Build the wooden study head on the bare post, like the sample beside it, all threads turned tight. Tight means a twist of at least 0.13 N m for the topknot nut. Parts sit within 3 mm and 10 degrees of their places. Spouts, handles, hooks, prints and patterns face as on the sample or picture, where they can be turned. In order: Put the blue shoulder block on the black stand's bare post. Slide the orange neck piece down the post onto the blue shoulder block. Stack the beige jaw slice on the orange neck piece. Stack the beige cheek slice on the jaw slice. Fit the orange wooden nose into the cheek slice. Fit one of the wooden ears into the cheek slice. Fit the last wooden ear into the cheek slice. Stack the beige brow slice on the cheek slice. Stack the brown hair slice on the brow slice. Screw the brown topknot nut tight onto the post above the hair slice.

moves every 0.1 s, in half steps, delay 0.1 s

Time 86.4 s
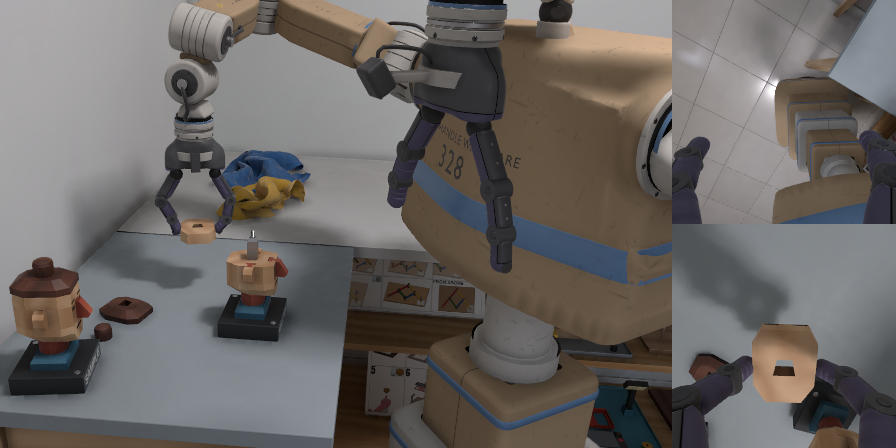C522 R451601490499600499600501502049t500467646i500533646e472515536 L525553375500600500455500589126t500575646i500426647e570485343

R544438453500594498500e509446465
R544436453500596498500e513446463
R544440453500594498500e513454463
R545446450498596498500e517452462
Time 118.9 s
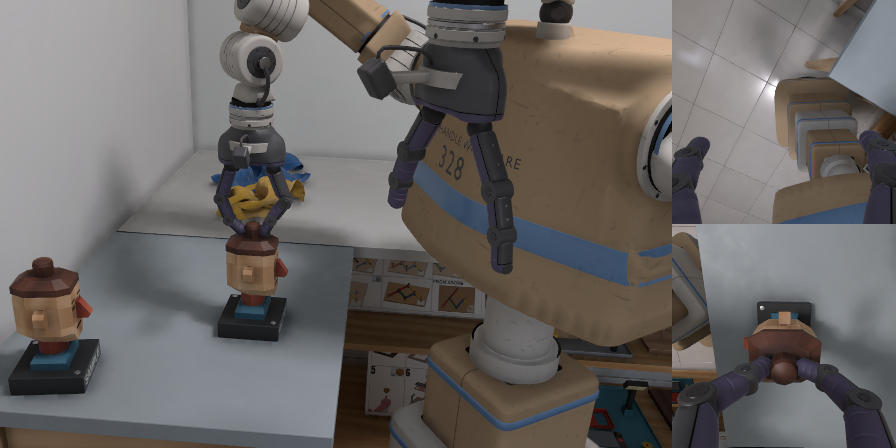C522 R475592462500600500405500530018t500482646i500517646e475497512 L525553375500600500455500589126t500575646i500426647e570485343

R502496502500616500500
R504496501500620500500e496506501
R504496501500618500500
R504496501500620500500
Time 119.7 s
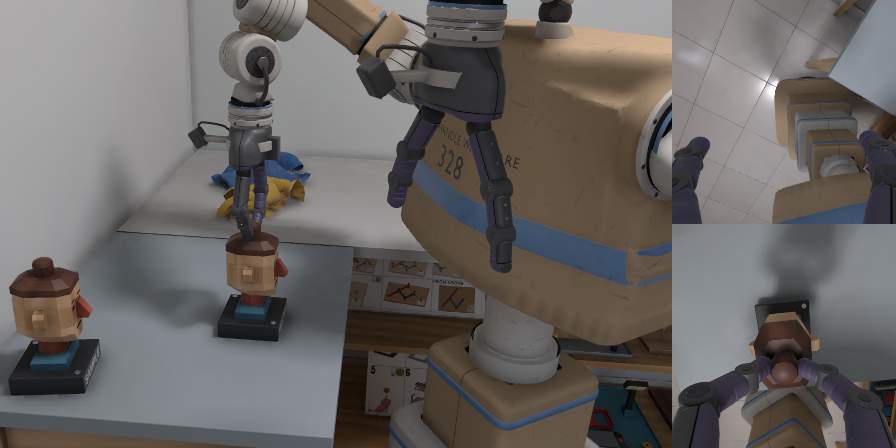C522 R474592463500600500542500591018t500482646i500517646e473500513 L525553375500600500455500589126t500575646i500426647e570485343

R504496497500620500500
R504496497500620500500
R504496497500618500500e496506499
R503496495498620500500
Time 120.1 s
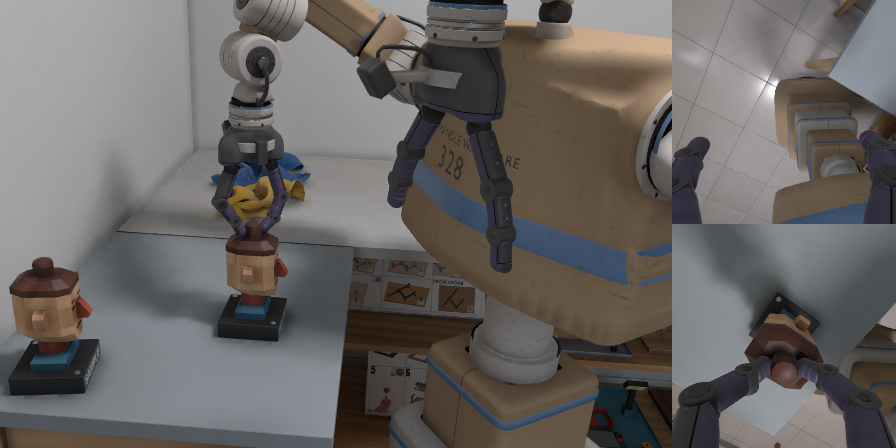C522 R475592463500600500596500527018t500482646i500517646e472501513 L525553375500600500455500589126t500575646i500426647e570485343

R503496495498618500500
R503496495500618500500e497504496
R501496496500616500500
R501496496500616500500
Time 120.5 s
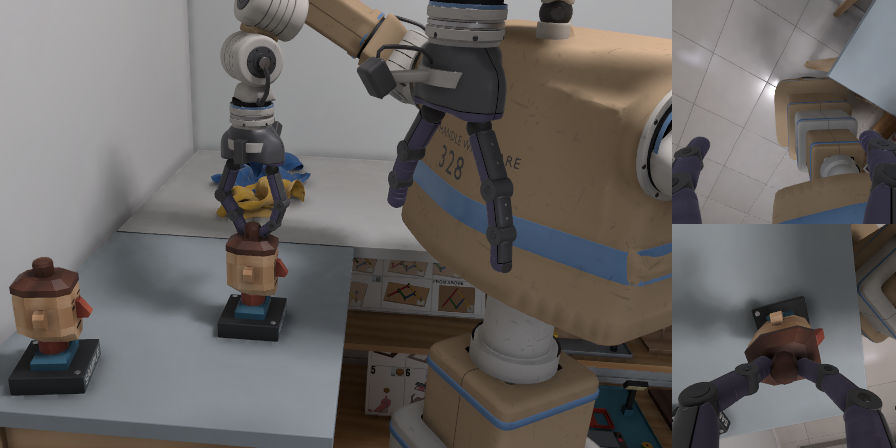C522 R475592463500600500584500445018t500482646i500517646e472502513 L525553375500600500455500589126t500575646i500426647e570485343

R501496496498618500500e498504498
R501496496498616500500
R500496498500618500500
R500496498500620500500
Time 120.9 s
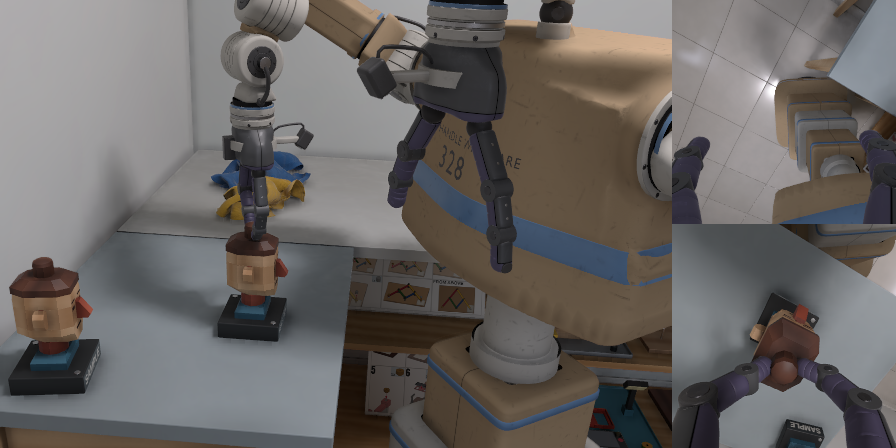C522 R475592463500600500515500401018t500482646i500517646e471504513 L526553375500600500455500589126t500575646i500426647e570485343

R500496498500616500500e498504498
R500496498500600500500
R500496500500582502500
R500496500500548502500
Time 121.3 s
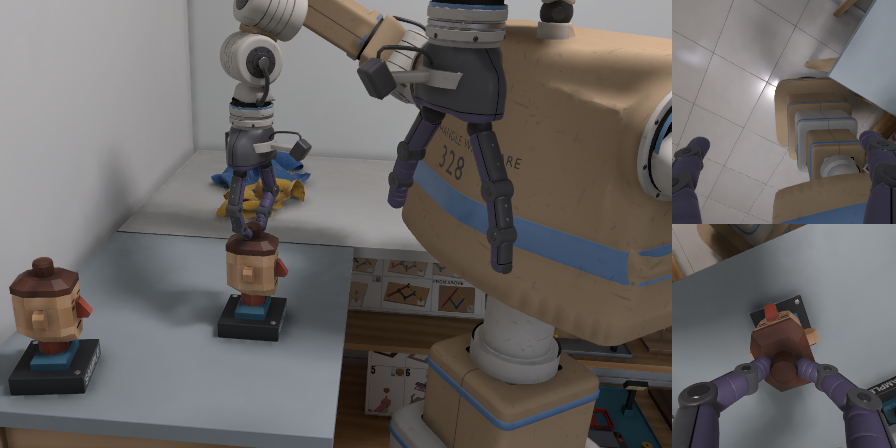C522 R475592462501600500441500419018t500482646i500517646e470505513 L526553375500600500455500589126t500575646i500426647e570485343

hold
R500494500498502500500
hold
hold
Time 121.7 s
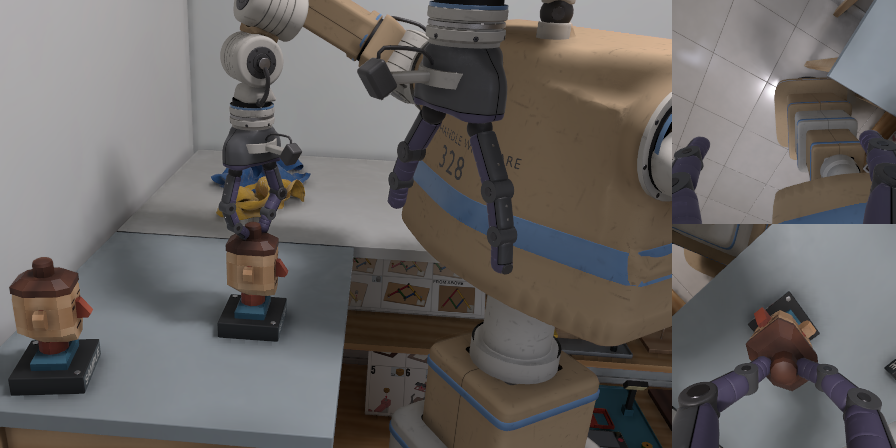C522 R475592462500600500430500429018t500482646i500517646e470505514 L526553375500600500455500589126t500575646i500426647e570485343

R500496500500504502500t500512495i500482493
R500496500500510502500t500504499i500494498
R500496500500508500500t500499500i500501500
R500496500500498500500t500497500i500503500
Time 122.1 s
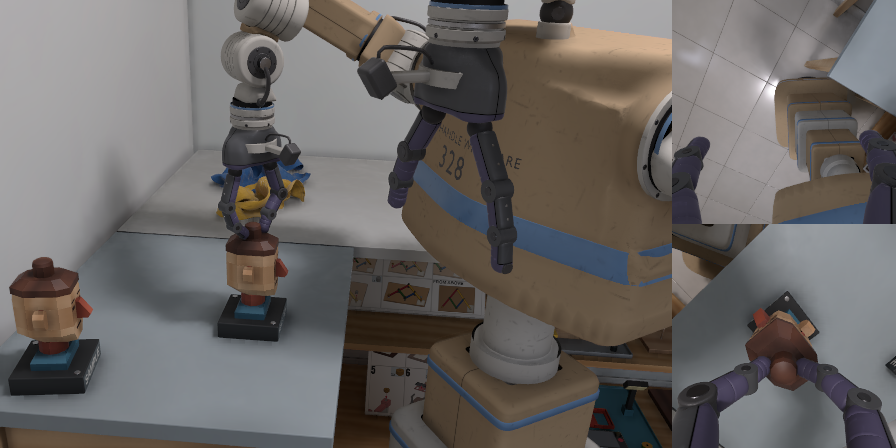C522 R475592462500600500427500432020t500481646i500517647e470505513 L526553375500600500455500589126t500575646i500426647e570485343

R502496502500468500500t500496500i500505500
R502496502500436500500t500495500i500507500
R502496502500408500500t500496500e504492499
R502498500500392500500t500498500i500503500
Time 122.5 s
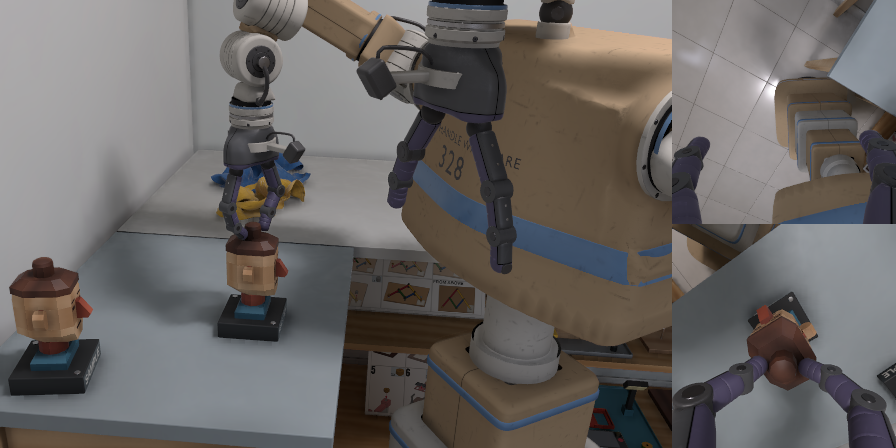C522 R475592463500600500451500413030t500476646i500523647e470504514 L525553375500600500455500589126t500575646i500426647e570485343

R504498499500384500500
R502498500500382500500e504494497
R502498502500378500500
R502498502498380500500
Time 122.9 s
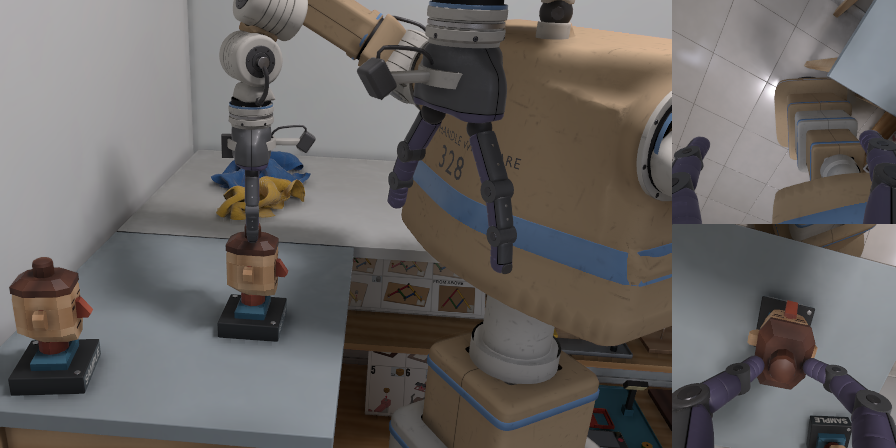C522 R475592462500600500531500405034t500474646i500524647e471503513 L525553375500600500455500589126t500575646i500426647e570485343

R502498502500380502500e502494498
R502498500500382502500
R504496499500380500500e505492495
R504498499500380500500
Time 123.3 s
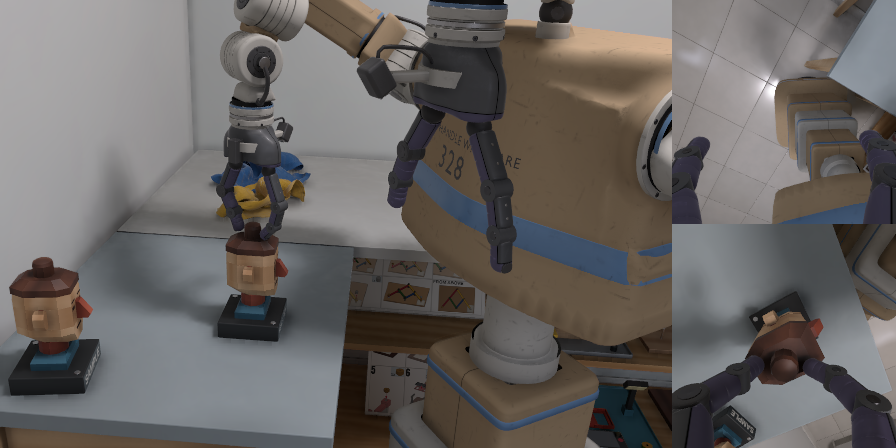C522 R475592462500600500593500462034t500474646i500524647e472502513 L526553375500600500455500589126t500575646i500426647e570485343

R502498502500380500500
R502498500500382500500e504492497
R502498500500380500500
R502496502500382502500
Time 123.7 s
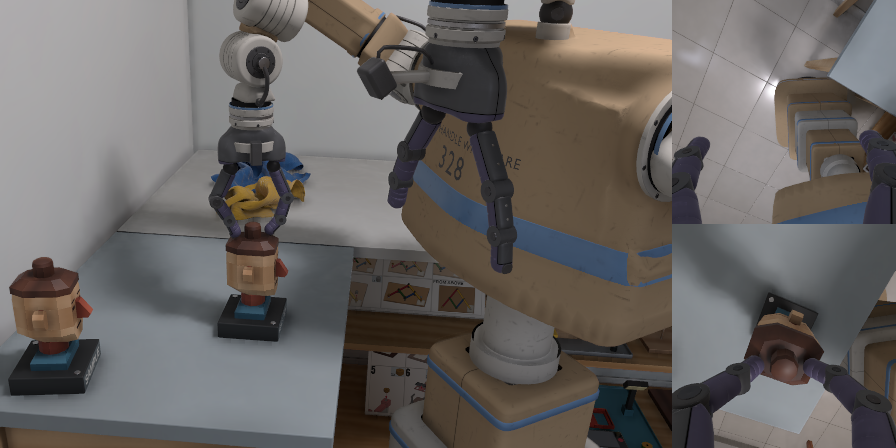C522 R475592462500600500589500546034t500474646i500524647e473500513 L525553375500600500455500589126t500575646i500426647e570485343

R502496502498380502500
R502498500498382500500e504494497
R502498500500382500500
R502498500500380500500
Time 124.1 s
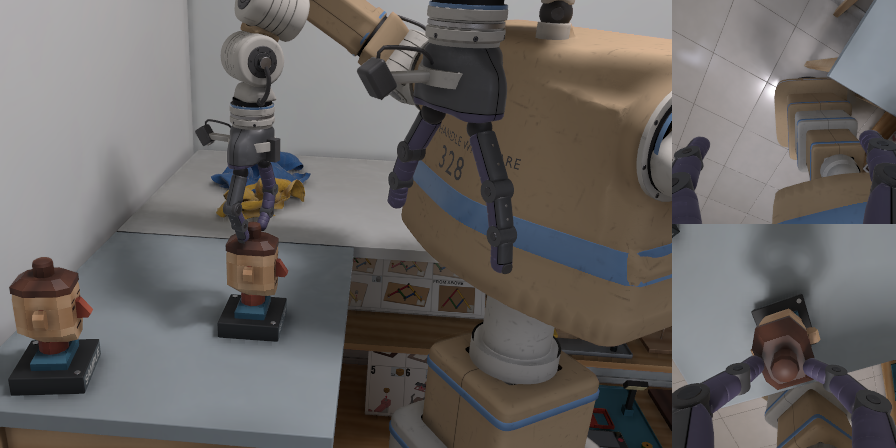C522 R475592462500600500522500597034t500474646i500524647e474499512 L525553375500600500455500589126t500575646i500426647e570485343

R502498502500380500500e504494497
R502498502500380500500
R502496502500378502500
R502496500500382500500t500506500i500495500
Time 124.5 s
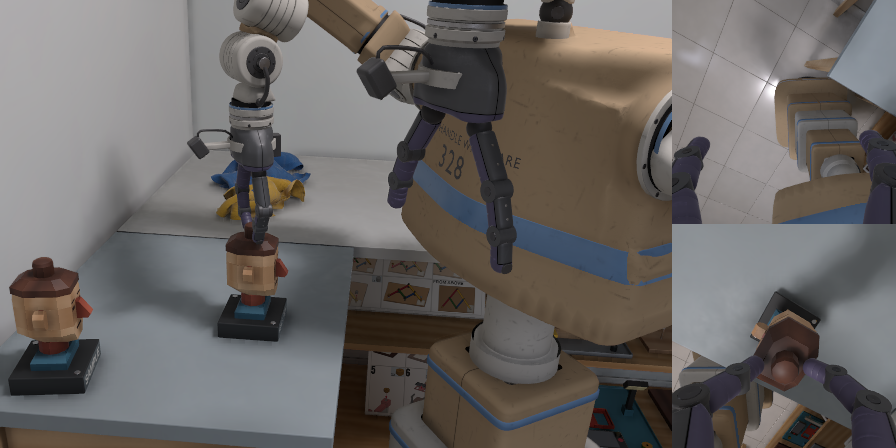C522 R475592463500600500441500581034t500474646i500524647e474498512 L526553375500600500455500589126t500575646i500426647e570485343

R502498500500396500500e504494497
R502498500500418500500t500506500i500495500
R502498502500452500500t500506500i500495500
Rt500506500i500495500
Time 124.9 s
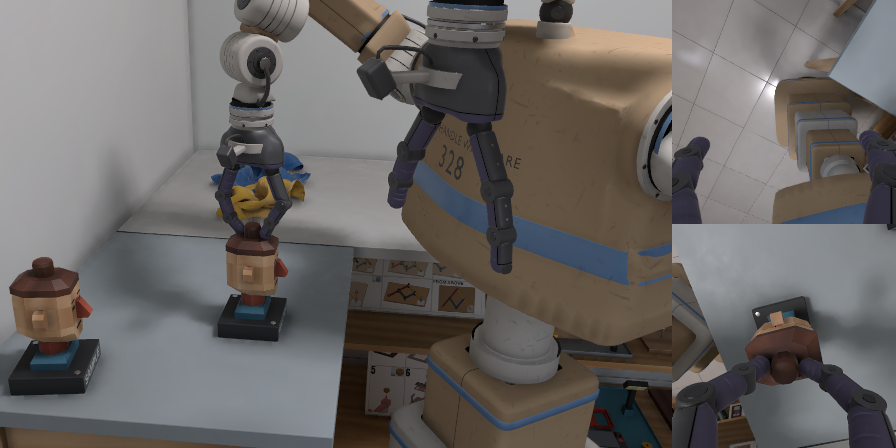C522 R475592462500600500403500526023t500480646i500520647e475497512 L526553375500600500455500589126t500575646i500426647e570485343

Rt500503499i500496499
Rt500509496i500487495
R500498500500506500500t500515493i500477490
R502498500500532500500t500523488i500466482
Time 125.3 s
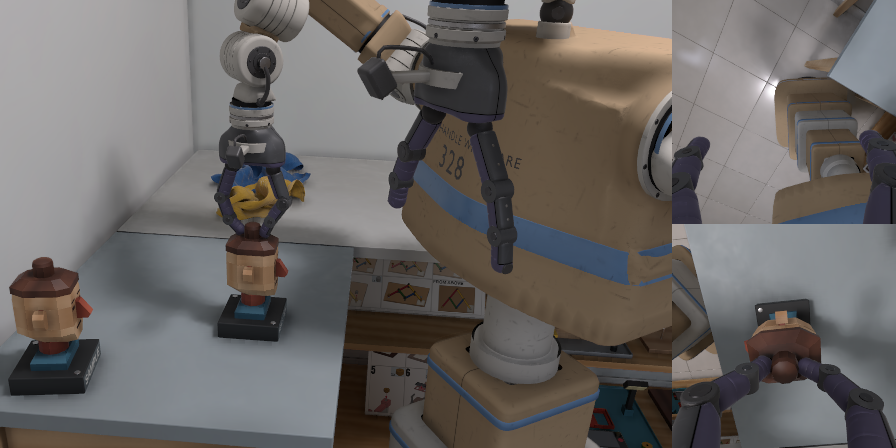C522 R475592462500600500403500522020t500482646i500518647e475497512 L526553375500600500455500589126t500575646i500426647e570485343

R502496500500562500500t500526487i500464480
R502496500498590500500t500527486i500463479e500502500
R502496500500610500500t500526487
R502496502500618500500
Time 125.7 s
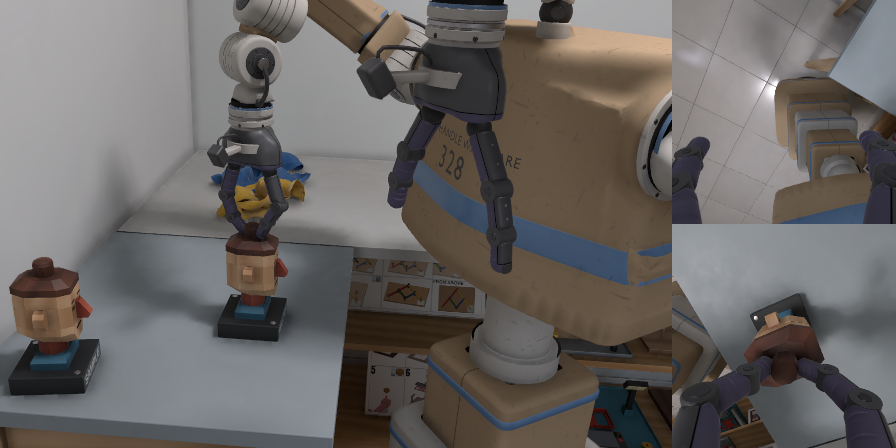C522 R475592462500600500425500566017t500484646i500517646e475498512 L525553375500600500455500589126t500575646i500426647e570485343

R502496500500620500500
R502496500500620500500e496506499
R504496499500620500500
R504496499500618500500
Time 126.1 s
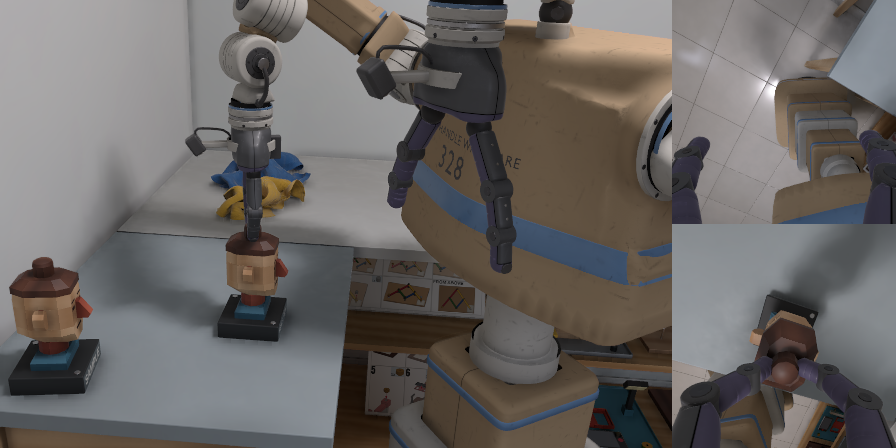C522 R474592463500600500502500600017t500484646i500517646e473499513 L525553375500600500455500589126t500575646i500426647e570485343

R504496499500618500500e496506499
R504496499500622500500
R504496499500622500500
R504496499500618500500e498504498
